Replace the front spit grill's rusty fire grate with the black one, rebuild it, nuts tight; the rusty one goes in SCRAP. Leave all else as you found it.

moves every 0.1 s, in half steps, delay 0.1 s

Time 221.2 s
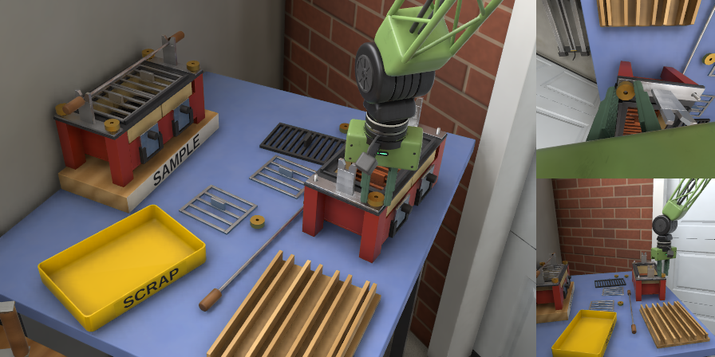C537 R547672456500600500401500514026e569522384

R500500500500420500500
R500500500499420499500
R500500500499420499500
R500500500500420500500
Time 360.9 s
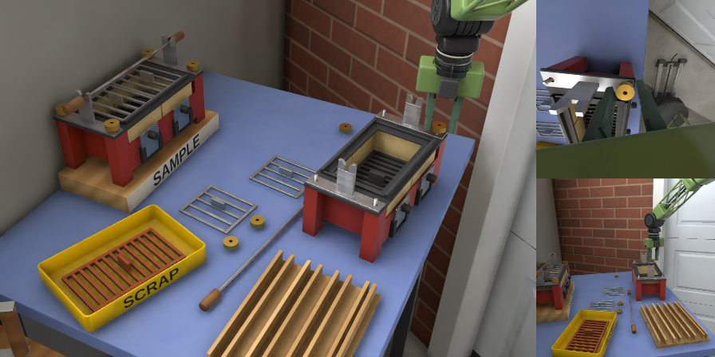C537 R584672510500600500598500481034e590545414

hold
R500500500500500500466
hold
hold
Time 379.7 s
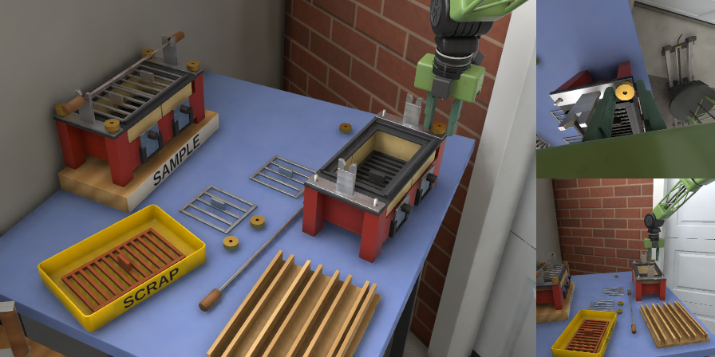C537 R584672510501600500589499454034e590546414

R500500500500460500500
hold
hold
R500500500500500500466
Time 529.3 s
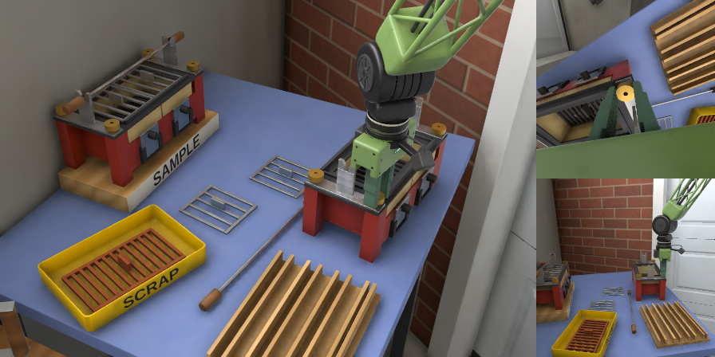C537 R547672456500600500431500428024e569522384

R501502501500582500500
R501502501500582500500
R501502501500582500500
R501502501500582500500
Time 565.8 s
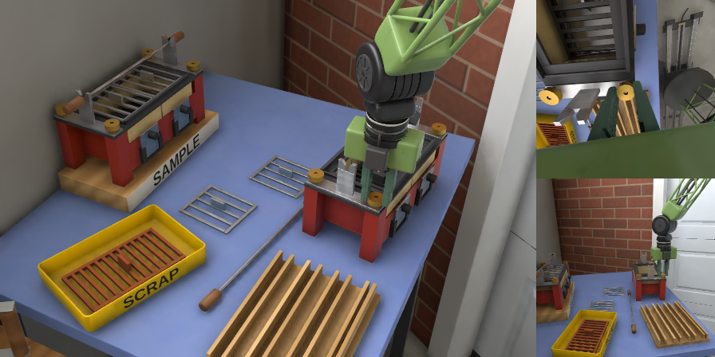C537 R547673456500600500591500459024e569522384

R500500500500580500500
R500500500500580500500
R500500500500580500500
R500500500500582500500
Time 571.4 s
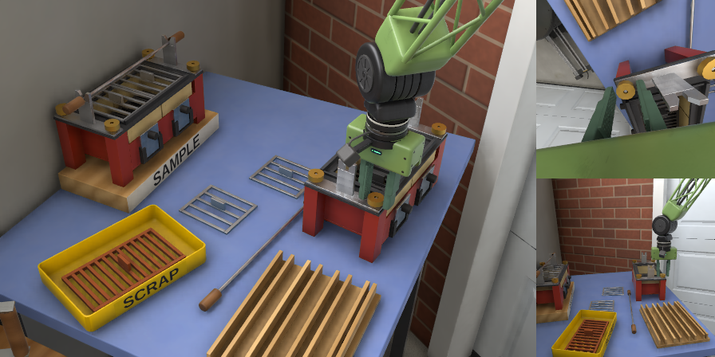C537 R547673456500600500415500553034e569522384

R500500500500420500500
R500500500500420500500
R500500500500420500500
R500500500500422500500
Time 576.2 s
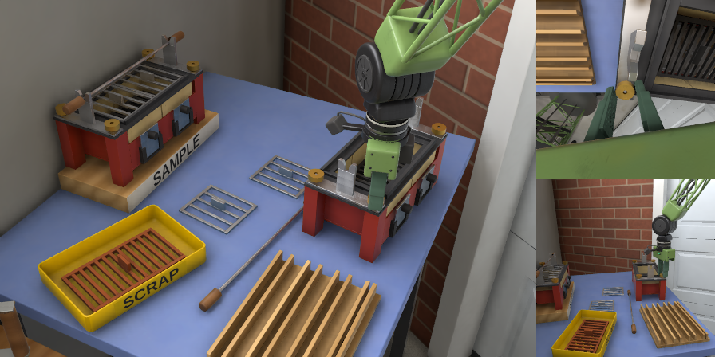C537 R547673456500600500520500598035e569522384

hold
hold
hold
R500488500
R500472500500498500500
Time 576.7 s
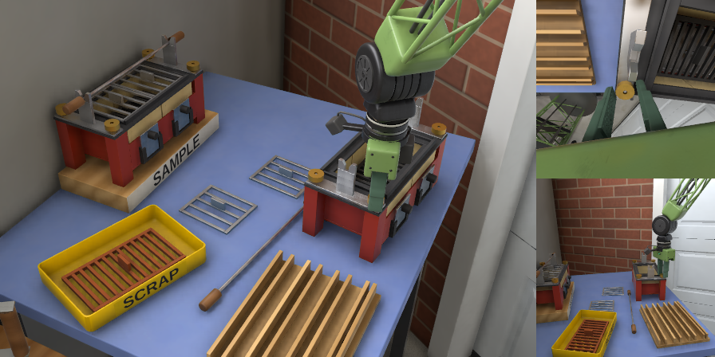C537 R547673456500600500520500598033e569522384

R497446500500480500500
R493430504500458500496
R482426508500442500500
R469436515500432500494
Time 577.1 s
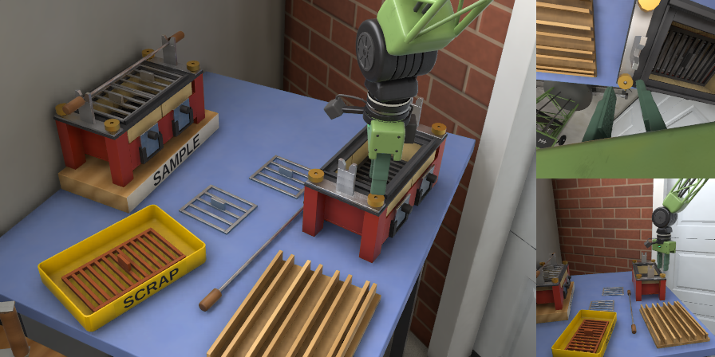C537 R546664457500600500510500600033e570518378

R451454523500428500500
R436474530499426501500
R422492536499426501500
R416502539500428500496
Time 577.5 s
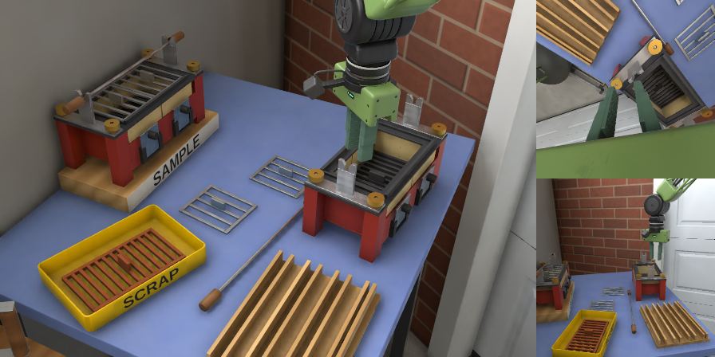C537 R536651461500600500452500588027e567517376

R416514539500428500500
R422524536500428500500
R426540535501428501500
R429550532501428501500
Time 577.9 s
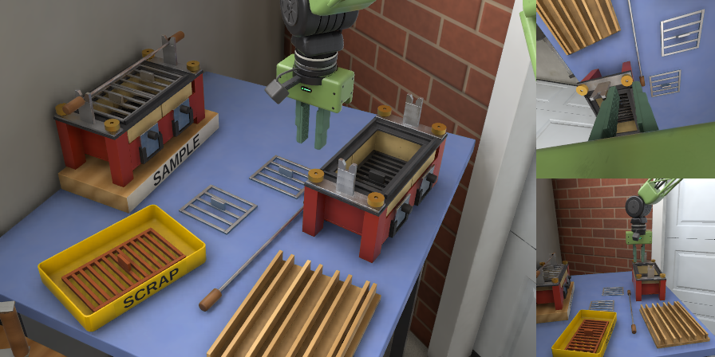C537 R518654470501600499413501549023e556525383

R433560530500426500500
R436564530500426500497
R436564530501428501500
R434564532501428501500
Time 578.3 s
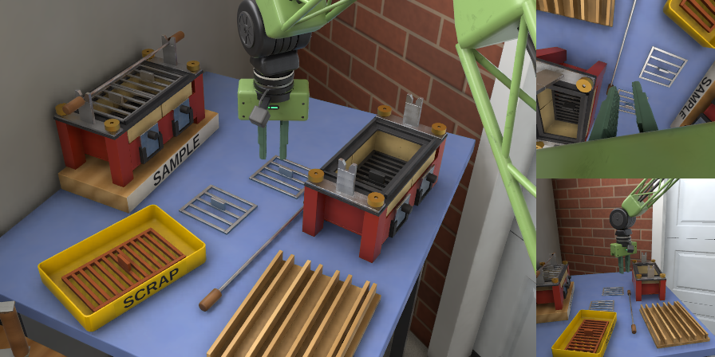C537 R505664476501600500400501502022e545536393

R436564530501428501500
R434564529499428501500
R439558527500432500500
R447552524501440501500
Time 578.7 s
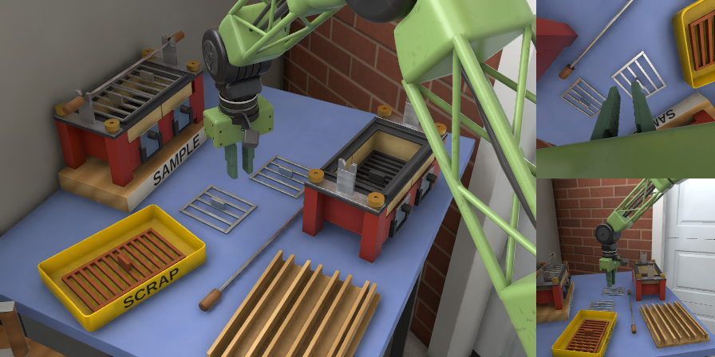C537 R488680483500600499418500443020e534550401

R462536517501456501500
R478522512501474501500
R490510505500488500500
hold
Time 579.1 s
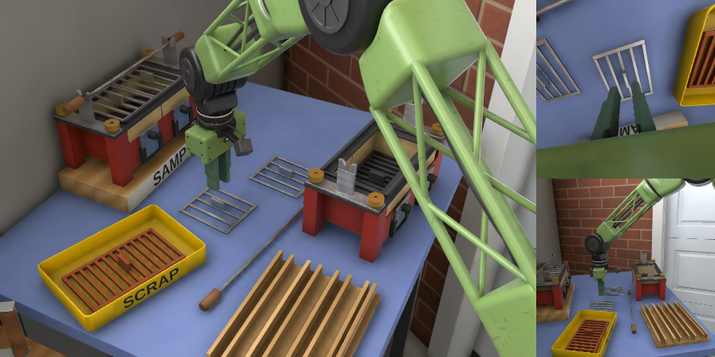C537 R479689487500600500442500418020e528559406

hold
R500500500
hold
hold
hold
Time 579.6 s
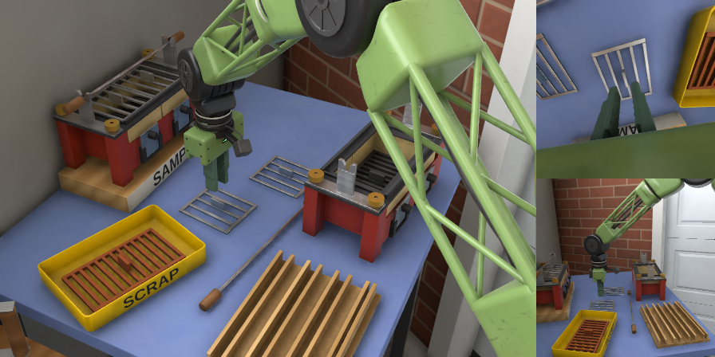C537 R479689487500600500443500418020e527560406

hold
R500512500
R500528503
R500550503
R500560500
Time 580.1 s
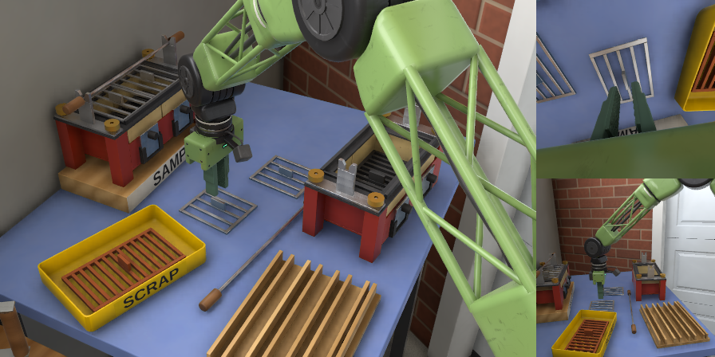C537 R479694488500600500443500418020e527561407

R500550500
R500530500
R500514500
R500506500
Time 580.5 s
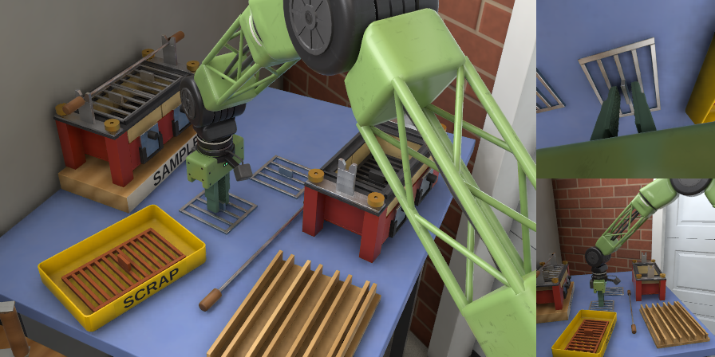C537 R479703488500600500443500418020e525567410

hold
R500500500500500500480
hold
hold
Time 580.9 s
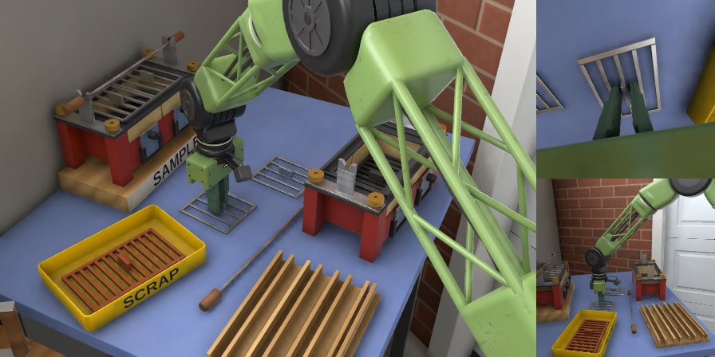C537 R479703488500600500443500418010e525567410

hold
hold
hold
hold
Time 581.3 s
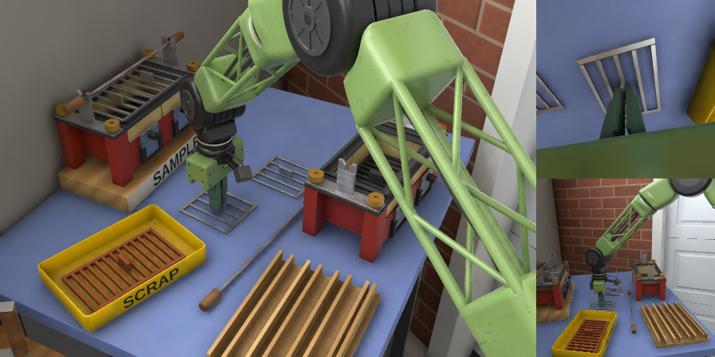C537 R479703488500600500443500418005e525567410

hold
R500486500
R504472498
R521452498
R540436496
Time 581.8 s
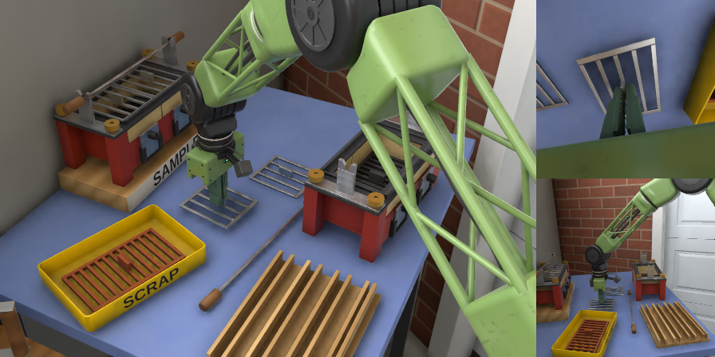C537 R480699487500600500443500418005e525566409

R552420494
R556416496
R559418496
R561416494
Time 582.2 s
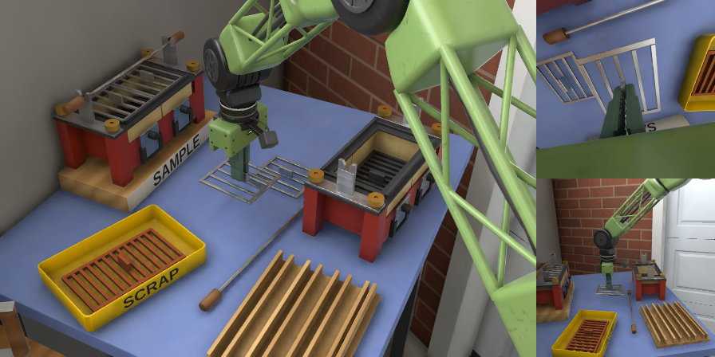C537 R490685487500600500443500418005e534553404

R561418494
R563422494
R572426494
R576432492
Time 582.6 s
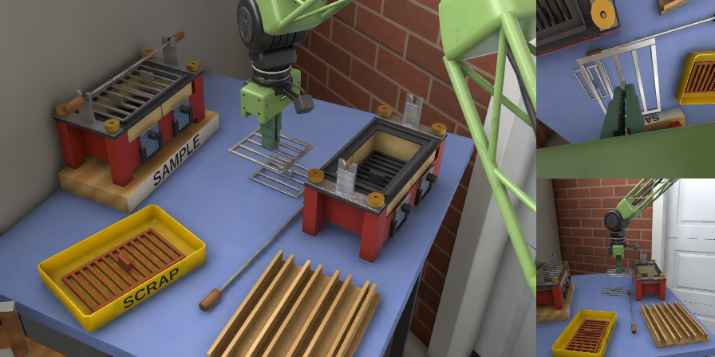C537 R505665485500600500443500418005e545541398

R585444492
R589458493
R596474492500500500500
R599490492
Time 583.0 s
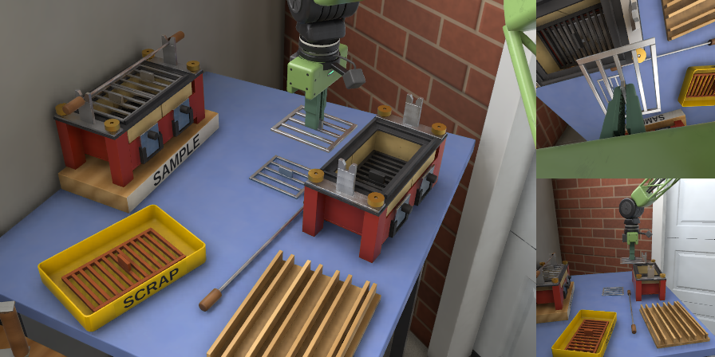C537 R525654484500600500443500418005e558531392

R595512490
R586534491
R558556494
R530568498
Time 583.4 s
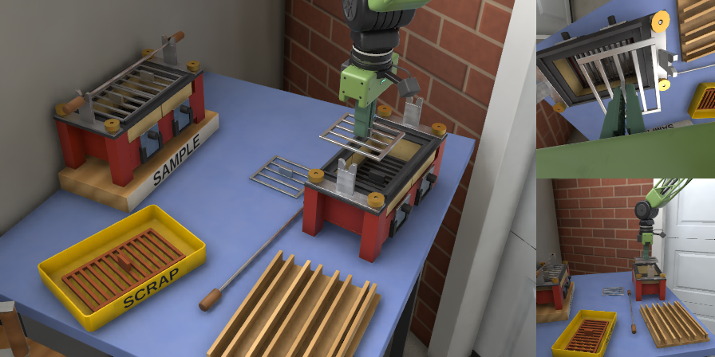C537 R544658482500600500443500418005e569527391

R508558500
R503534500
R500514500
R500504500
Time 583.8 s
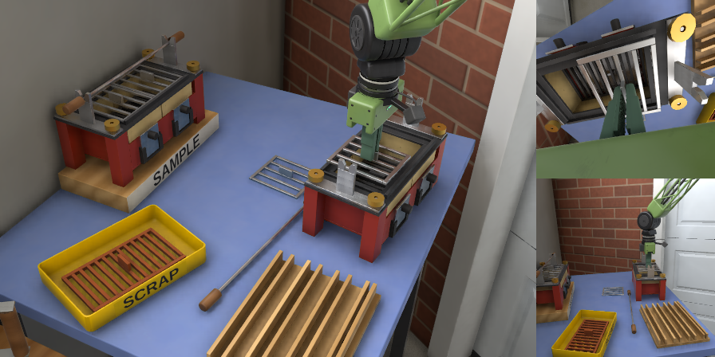C537 R547669481500600500443500418005e569531396

hold
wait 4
R500504500
R500510500
R501514501
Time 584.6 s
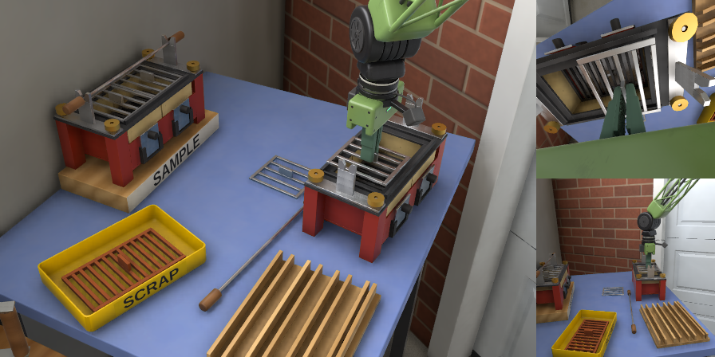C537 R547670482500600500443500418005e569532397

R500514500
R500514500
R501512499
R500508497
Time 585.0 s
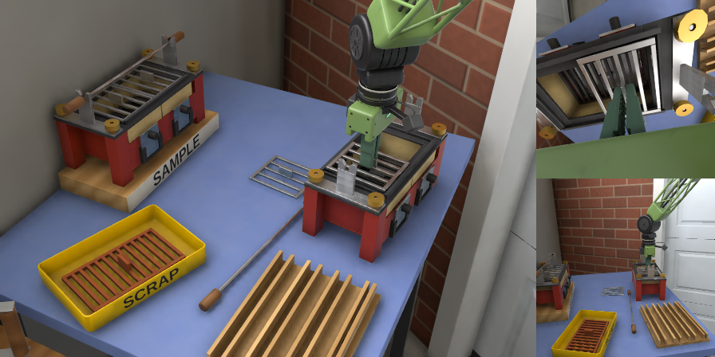C537 R547673482500600500443500418005e569533398

R497504497
R497502497
hold
hold
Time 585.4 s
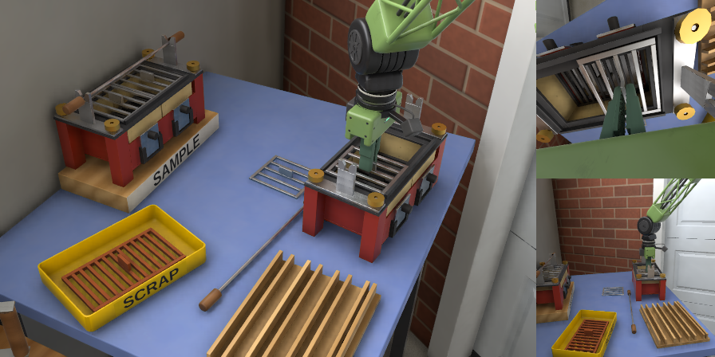C537 R546675481500600500443500418005e569534399

hold
R500502500500500500510
R500502500500500500509
hold
hold
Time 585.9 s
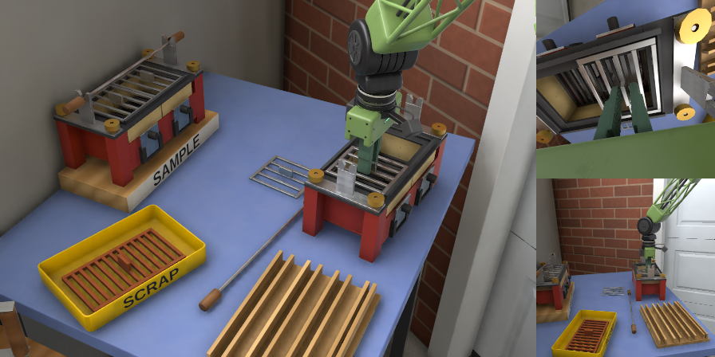C537 R546675481500600500443500418015e569534399

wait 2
R500484500
R497470503
R485458513
R468458531
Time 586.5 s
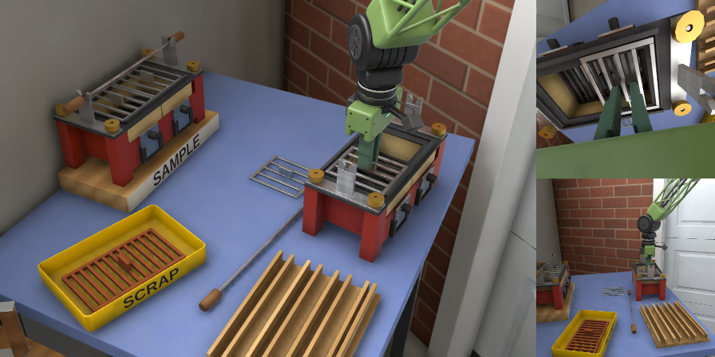C537 R546671481500600500443500418015e569532397

R446474551500498500500
R428498567500498500503
R423524573
R426538570
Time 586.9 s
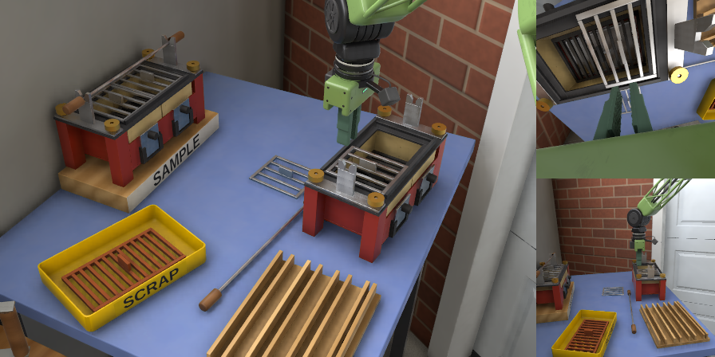C537 R535666492500600500444500417016e563537401

R433556566
R438572557
R446574551
R453570544
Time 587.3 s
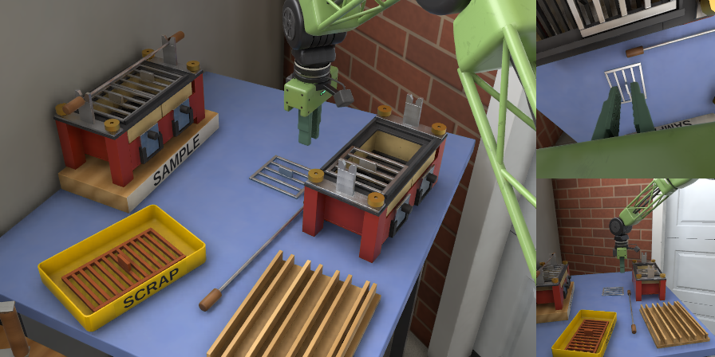C537 R520677506500600499444500417018e553554413

R467552532
R479532519
R492512509
hold
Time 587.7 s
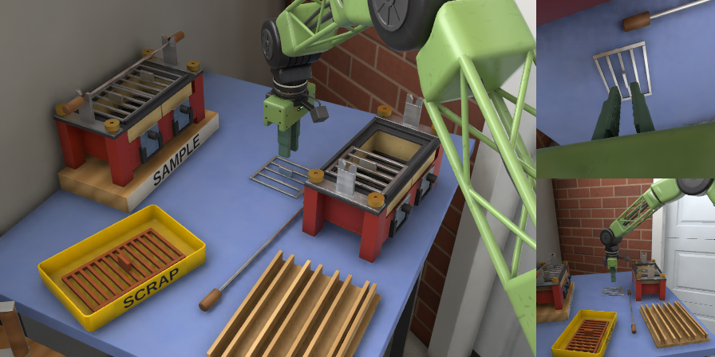C537 R512689513500600500444500417018e547566421

R500500500
hold
hold
R499514501
R499530501
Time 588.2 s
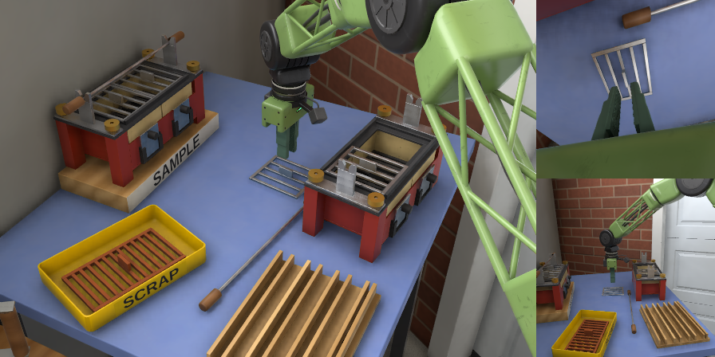C537 R512689513500600500444500417018e547567421

R499550501
R500556500
R500548500
R500532500
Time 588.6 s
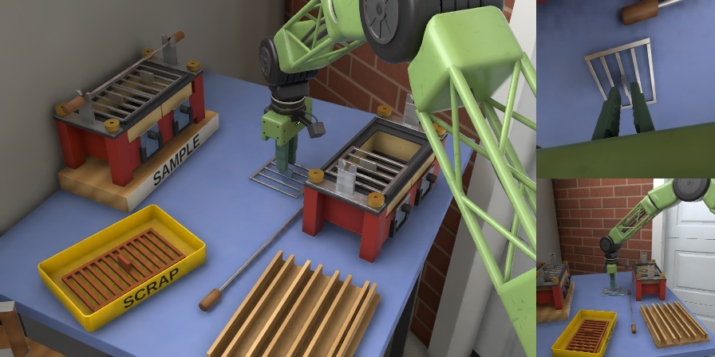C537 R512699514500600500444500417018e546572424

R500514500
hold
hold
R500500500500500500482
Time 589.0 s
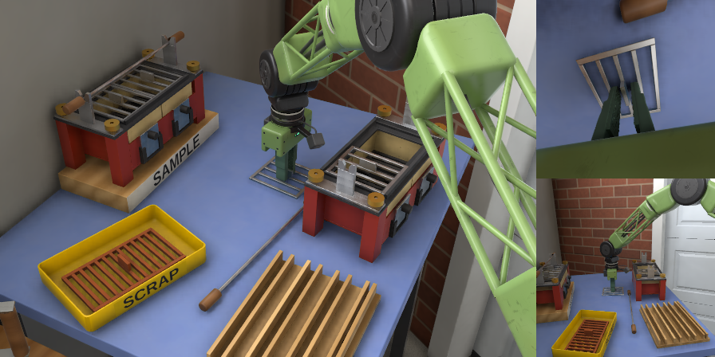C537 R512703514500600500444500417018e546574425

hold
hold
hold
hold
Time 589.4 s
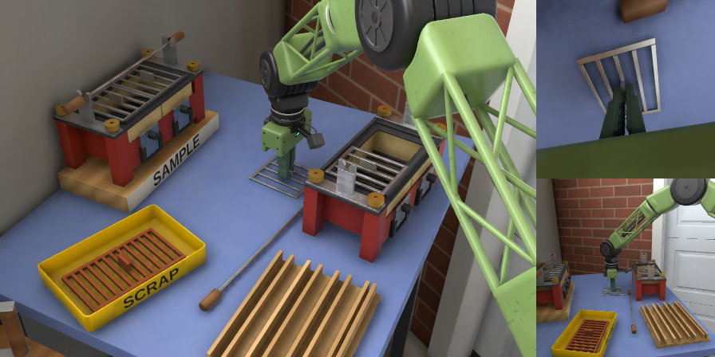C537 R512703514500600500444500417005e546574425

hold
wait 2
R500488500
R503472500
R506446500
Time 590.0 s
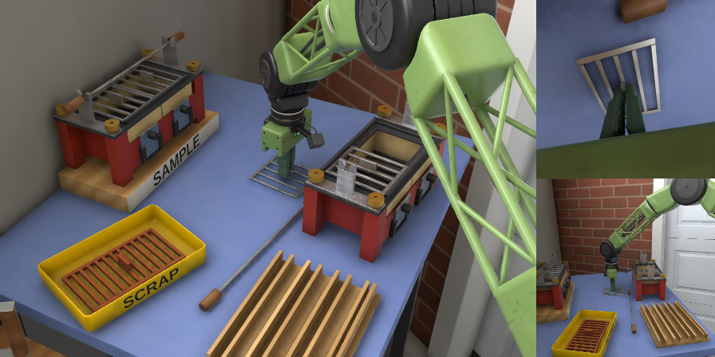C537 R512703514500600500444500417005e546574425

R510426498
R518412495
R527406492
R534406491
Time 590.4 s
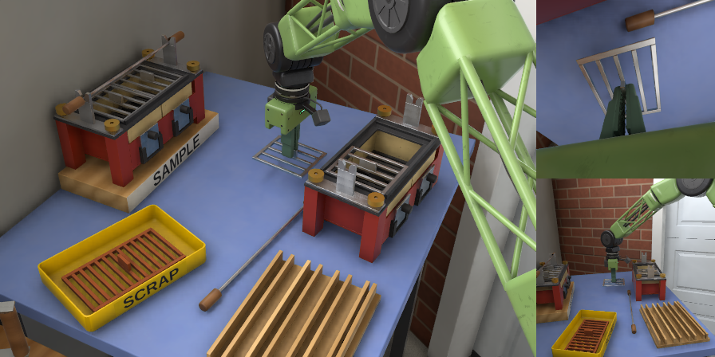C537 R514688513500600500444500417005e549565420

R539410490
R558428486
R577450482
R589470479
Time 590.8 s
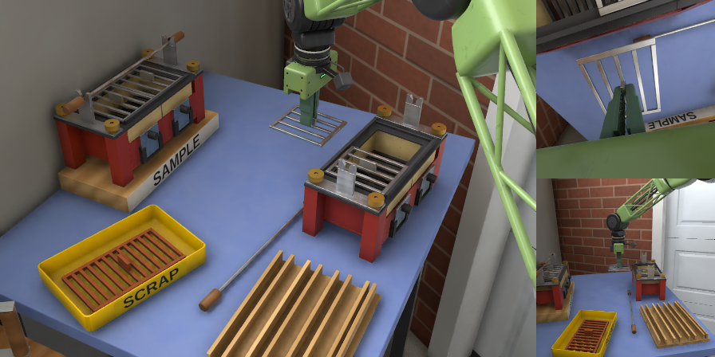C537 R524669511500600500444500417005e556553413

R594482479
R597492476
R595498475
R587508478500502500500
